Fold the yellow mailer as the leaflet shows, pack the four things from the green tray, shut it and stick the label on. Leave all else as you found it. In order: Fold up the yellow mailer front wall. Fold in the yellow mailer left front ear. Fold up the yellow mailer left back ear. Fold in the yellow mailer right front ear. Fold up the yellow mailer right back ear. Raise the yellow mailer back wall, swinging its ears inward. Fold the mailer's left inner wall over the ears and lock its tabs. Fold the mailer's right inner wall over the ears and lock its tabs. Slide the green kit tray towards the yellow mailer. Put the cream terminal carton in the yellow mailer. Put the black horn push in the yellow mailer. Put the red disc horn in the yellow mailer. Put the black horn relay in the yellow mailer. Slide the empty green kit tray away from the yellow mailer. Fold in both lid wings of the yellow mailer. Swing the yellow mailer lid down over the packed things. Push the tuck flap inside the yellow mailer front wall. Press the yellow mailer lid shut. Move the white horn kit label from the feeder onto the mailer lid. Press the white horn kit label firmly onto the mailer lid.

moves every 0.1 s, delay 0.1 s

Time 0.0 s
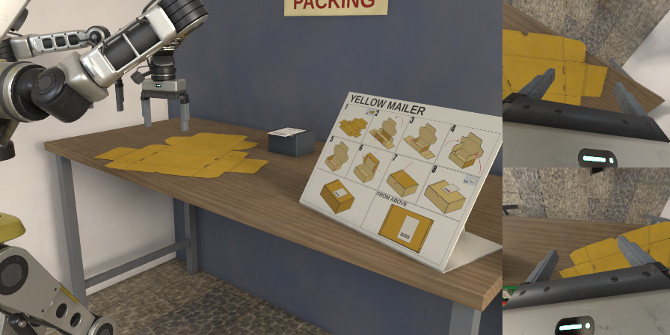C516 R441567575500600500410500545110e464492510 L385563629500600500410500544110e314518623

hold
R500497500 L500497500
R500490500e500491500 L500490500e500491500
R500482500e500482500 L500482500e500482500
R500478500e500478500 L500478500e500477500
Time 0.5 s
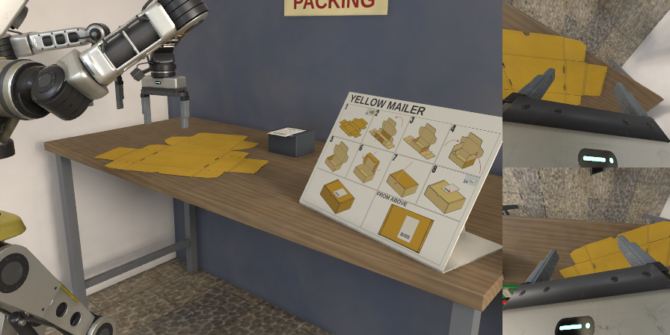C516 R441564575500600500410500545110e464491509 L385560629500600500410500544110e314516623

R500479500e500479500 L500479500e500479500
R500482500e500480501 L500482500e500481500
R500490500e500487501 L500490500e500488500
hold
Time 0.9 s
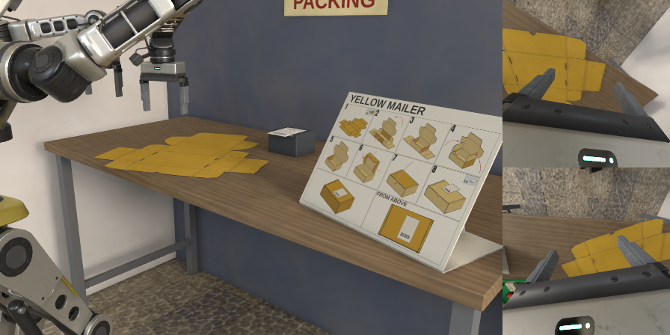C516 R441555575500600500410500545110e464482509 L385551629500600500410500544110e314507623

hold
hold
hold
B502500500
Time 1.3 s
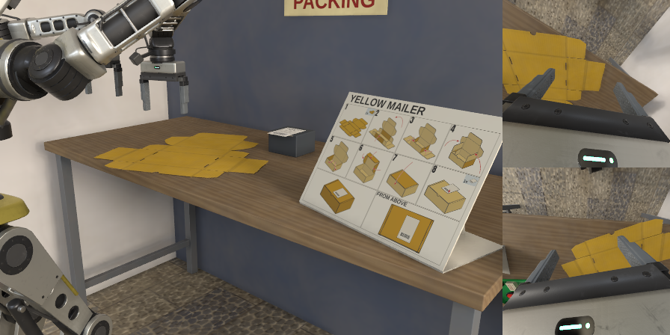C516 R441555575500600500410500545110e464481510 L385551629500600500410500544110e314506623

L500500500 B511500499
B525500497
B540500495
B551500493
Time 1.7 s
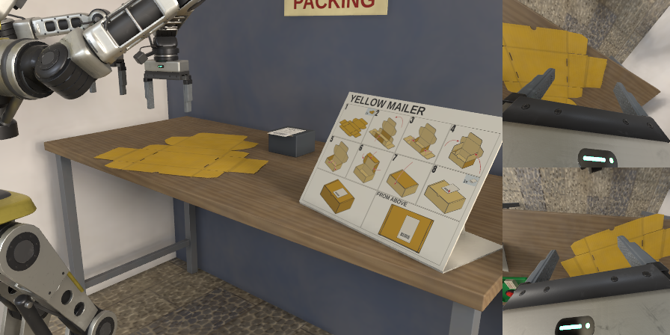C516 R444555581500600500411500545110e466481513 L389551635500600500411500545110e317506627

B557499493
B557499493
B551500494
B540500495
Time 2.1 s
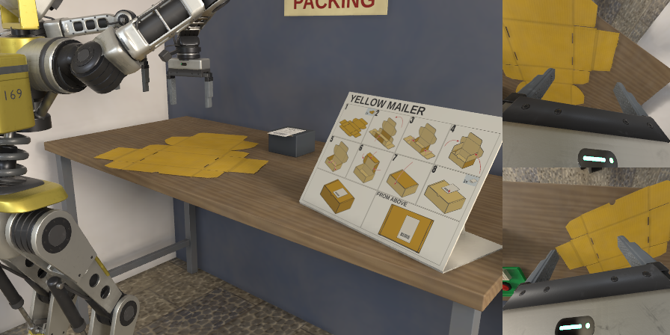C516 R457555600500600500412500547110e476481532 L403551656500600500412500547110e329506648

B526500496
B511500498
hold
hold
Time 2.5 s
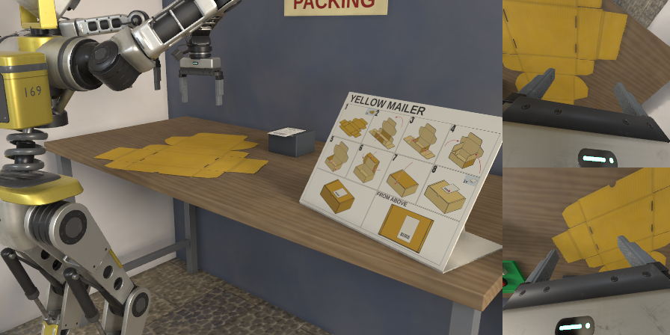C516 R462555608500600500412500548110e482481542 L408552664500600500412500548110e337506660

hold
hold
hold
hold
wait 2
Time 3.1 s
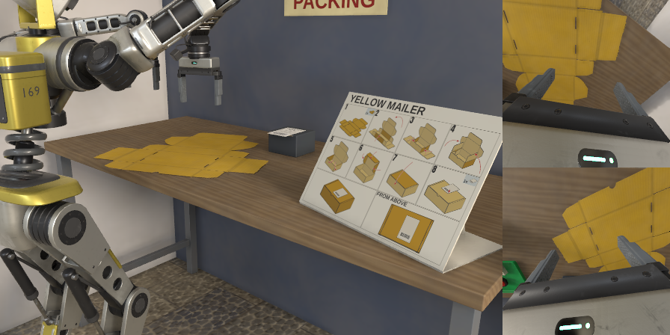C516 R462555608500600500412500548110e482481541 L408551663500600500412500548110e336506660

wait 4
R500500500500501501500
R499499500501504502500
R497498500503508505500e501500492
R496497500504512508500
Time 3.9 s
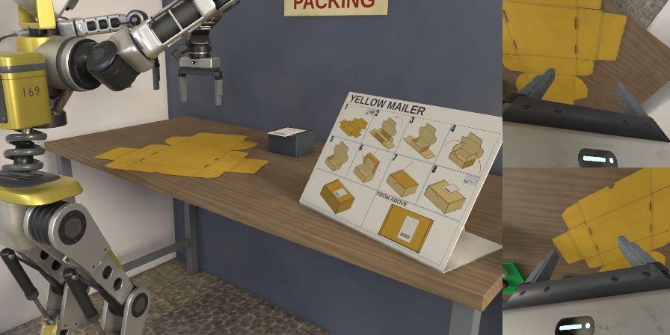C516 R462555608499600500413499549110e482481541 L408551663500600500412500548110e336506660

R494495501505517511500e502502484
R493493503506521515500e502503480
R492489505508525518500e502505476
R492485507508530522500e503508473
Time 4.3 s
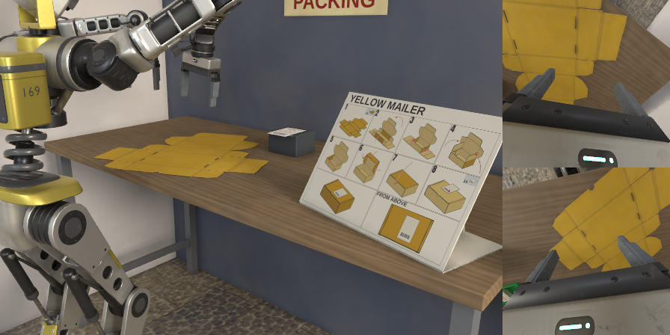C516 R459553608484598510429481568110e483482534 L408551663500600500412500548110e336506660

R492480510508533527500e504511471
R493475514509536531500e504515469
R496470517508539536500e503519468
R501464519507540541500e503523469
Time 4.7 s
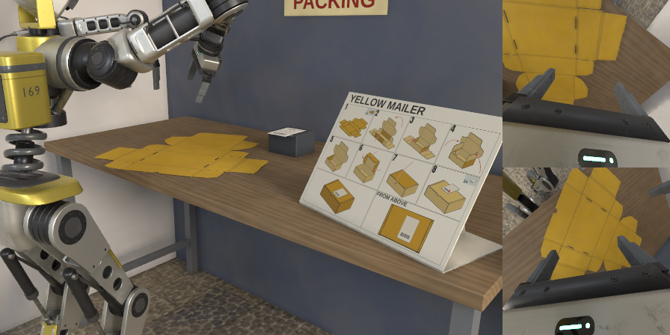C516 R456544613459584537482453586110e484486522 L408551663500600500412500548110e336506660

R507459520507540547500e503527470
R514455520506539553500e504533472
R522455518504537559500e504539477
R529458517502534564500e504543482
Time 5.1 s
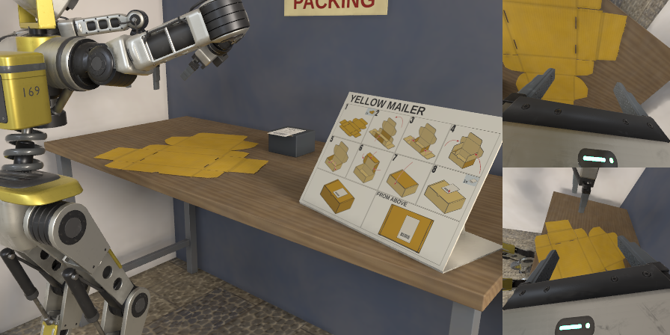C516 R459527621448544573563462568110e485498509 L408551663500600500412500548110e336506660

R534465515500530569500e504546489
R536475514498524574500
R534487515496518577500
R528502519493513579500
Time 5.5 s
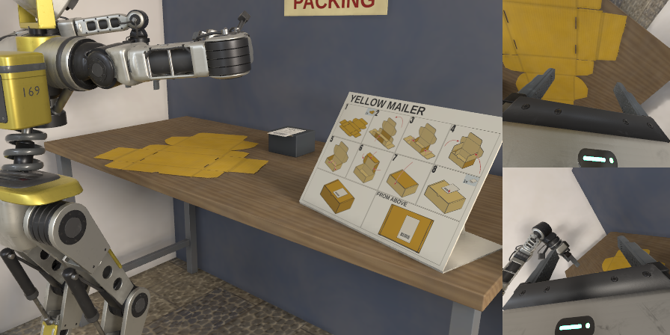C516 R473512628467497594583547530110e487517504 L408551663500600500412500548110e336506660

R515515524489507580500
R497526529486501579500
R476534532482496576500e503538537
R455539533476491571500
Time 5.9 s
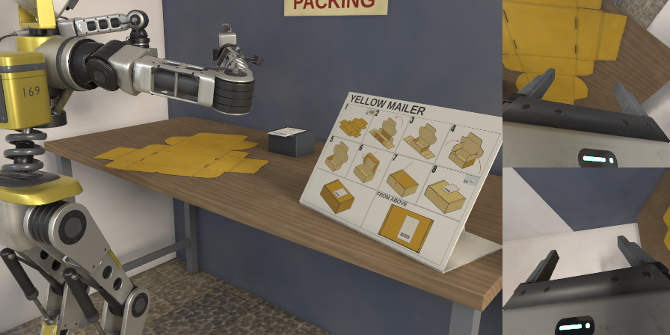C516 R479517637492488599488599511110e489536512 L408551663500600500412500548110e336506660

R436541530471487564500e502522547
R424543524466486553500e500515551
R422546516462486540500e499507552
R431549508461486524500e497499551
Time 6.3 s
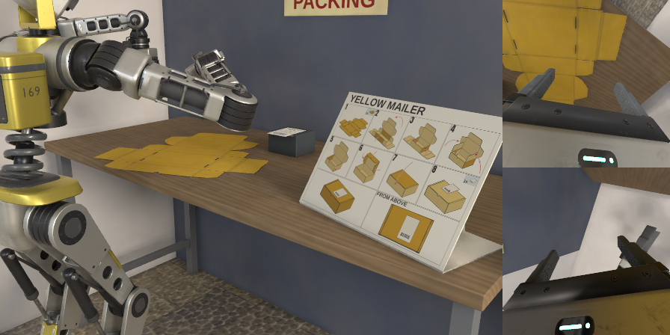C516 R454535651475515596415543471110e490547532 L408551663500600500412500548110e336506660

R450554503462486506500e496492548
R476557501467485491500e496486543
R500554500474484482500e496484535
R517546499481484479500e496485527
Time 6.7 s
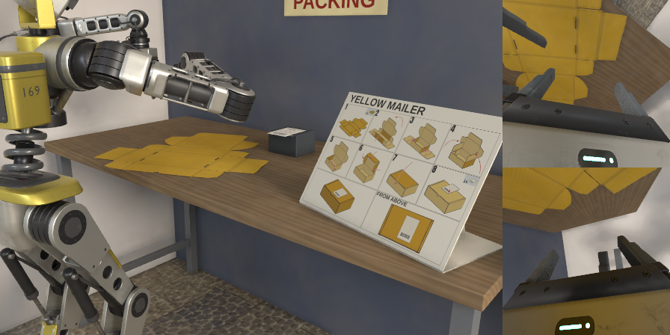C516 R432557653454557568419505442110e488544553 L408551663500600500412500548110e336506660

R524536498485484480500e496486522
R525529496487484483500e496488518
R524523495489484486500e497486515
R523518494490485488500e497487513
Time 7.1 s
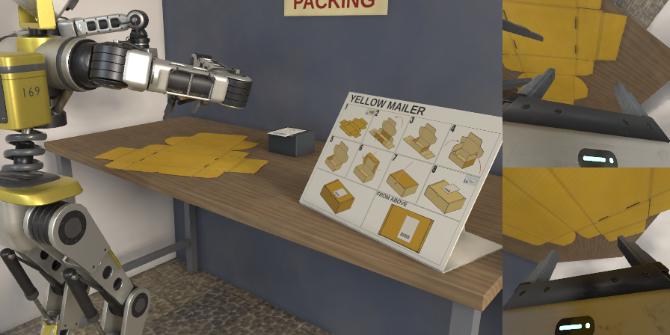C516 R440574652461583540438508422110e487538563 L408551663500600500412500548110e336506660

R522513493491487490500e497490511
R519509493493489492500e497492510
R516507494494490494500e498491507
R513504495494492495500
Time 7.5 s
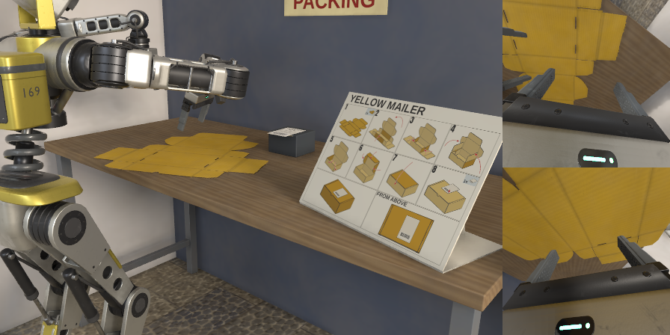C516 R449580650467591523454505411110e486534568 L408551663500600500412500548110e336506660

R511502495495493497500
R508501496497495498500
R505501498498497498500
hold
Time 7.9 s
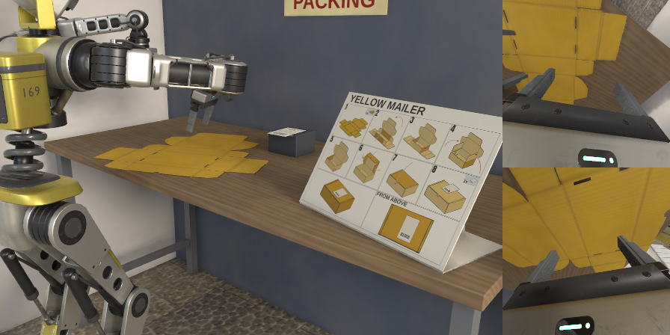C516 R454582647470595511466500406110e485532570 L408551663500600500412500548110e336506660

R501500500500500500500
hold
R500500500
hold
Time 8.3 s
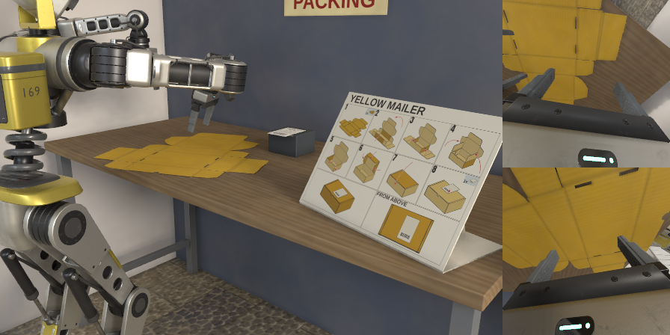C516 R455582647471595510467500406110e485531570 L408551663500600500412500548110e336506660

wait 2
L501501498499500499500
L504502494498499498500
L508503489496498497500
L512504483493497495500e501501500
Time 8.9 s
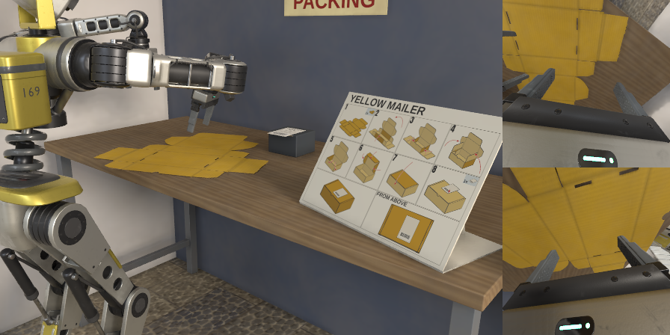C516 R455582647471595510467500406110e485531570 L408552662501600499412502547110e336507660

L515505477490495493500e500500500
L518505472487494492500e500502500
L521504466484492491500e501506501
L524501460481490490500e502506501
